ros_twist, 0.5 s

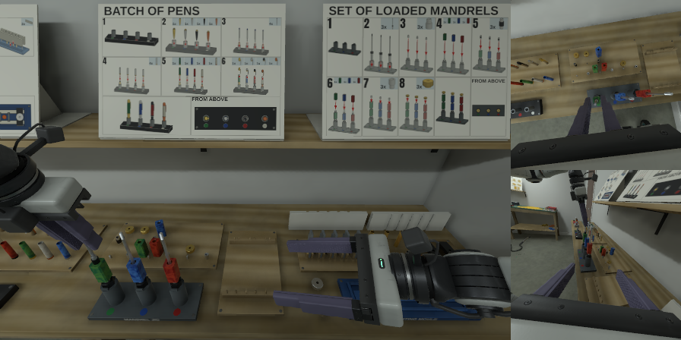R 422 -35 1000, 23 91 -34, 97 -24 0, 100. L 435 352 1027, 28 2 -96, 6 -100 0, 24. Base. Head 4 31. Camera 160 6 1367, 85 6 -52, 7 -100 0

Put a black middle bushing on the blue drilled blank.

right_twist: {linear: {x: 0.000, y: 0.000, z: 0.000}, angular: {x: 0.00, y: 0.00, z: 0.00}}
right_gripper: {position: 0.100}
left_twist: {linear: {x: 0.058, y: 0.015, z: 0.051}, angular: {x: 0.00, y: -0.05, z: 0.00}}
left_gripper: {position: 0.024}
cmd_vel: {linear: {x: 0.000, y: 0.000}, angular: {z: 0.000}}
head: {pan: 0.00, tilt: 0.00}
